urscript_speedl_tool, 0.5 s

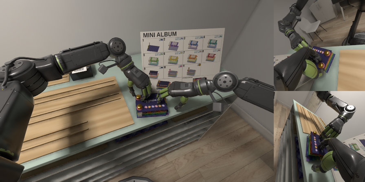R 138 417 328, -25 96 10, -92 -27 27, 67, tips 15 6 124, 23 88 125, 6 88 125, -10 40 66, -21 39 59. L 5 401 360, 1 100 0, -86 1 51, 29, tips 15 -24 124, 21 -69 125, 4 -69 125, -13 -69 122, -27 -71 109. Base. Head 6 46. Camera 1267, 0 72 70, 100 0 0

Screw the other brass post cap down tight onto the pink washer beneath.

speedl(in_tool([0.000, 0.000, 0.000, 0.00, 0.00, 0.00]), a=5) # right
rq_move(116) # right
set_thumb([0.000, 0.000, 0.000]) # right
set_index([0.000, 0.000, 0.000]) # right
set_middle([0.000, 0.000, 0.000]) # right
set_ring([0.000, 0.000, 0.000]) # right
set_little([0.000, 0.000, 0.000]) # right
speedl(in_tool([-0.007, -0.001, 0.000, 0.00, 0.00, 0.00]), a=5) # left
rq_move(215) # left
set_thumb([0.000, -0.014, 0.000]) # left
set_index([-0.001, 0.013, -0.002]) # left
set_middle([0.000, 0.012, -0.002]) # left
set_ring([0.000, 0.020, 0.000]) # left
set_little([0.000, 0.020, 0.000]) # left
set_base([0.000, 0.000, 0.000])
set_head([0.00, 0.00])
